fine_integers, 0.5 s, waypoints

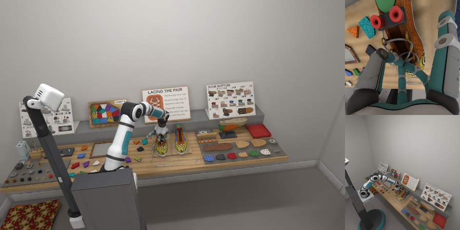R 591 -272 109, 16 17 -97, -92 -34 -21, 1, tips 0 -10 133, 102 -33 138, 7 9 133, -4 3 134, -101 -33 138. Base. Camera -833 -279 1203, 85 -6 -53, -10 -99 -5
59102,-27206,10938,-23990,16432,-538,139,0,-960,13271,10167,-3345,13823,727,893,13298,-394,302,13389,-10094,-3275,13792,0,0,0

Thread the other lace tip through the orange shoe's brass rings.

59259,-27625,10538,-23959,17672,-1468,76,0,-742,13078,10173,-3357,13815,525,768,13110,-181,189,13212,-10017,-3286,13870,-15,-23,-2
